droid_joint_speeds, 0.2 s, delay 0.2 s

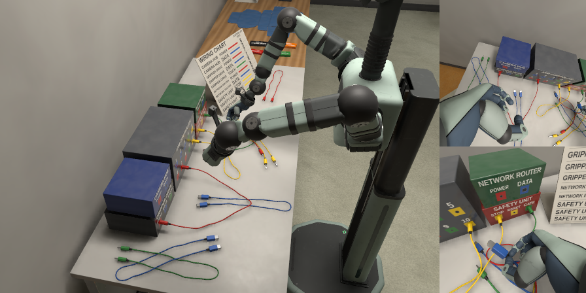R joints 123 9 4 110 -9 17 57, 534 -147 894, 17 71 -68, 64 -61 -48, 0, tips 14 30 91, 16 44 92, 6 37 53, -8 36 47. L joints 167 40 -8 98 5 -53 31, 478 314 1151, -11 -84 -52, -64 -35 69, 14, tips 14 -21 90, 14 -58 91, 5 -36 62, -8 -33 55. Torso joints 763. Base. Camera 292 1127 1867, 17 -74 -65, -98 -21 -1

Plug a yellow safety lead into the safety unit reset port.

[0.07, 0.33, -0.05, -0.08, -0.07, -0.44, 0.34, 1.00, 0.000, 0.000, 0.000, 0.000, 0.000, 0.000, 0.000, 0.000, 0.000, 0.000, 0.000, 0.000, 0.00, 0.00, 0.00, 0.00, 0.00, 0.00, 0.00, 0.83, 0.000, 0.000, 0.000, 0.000, 0.000, 0.000, 0.000, 0.000, 0.000, 0.000, 0.000, 0.000, 0.000, 0.000, 0.000, 0.00]
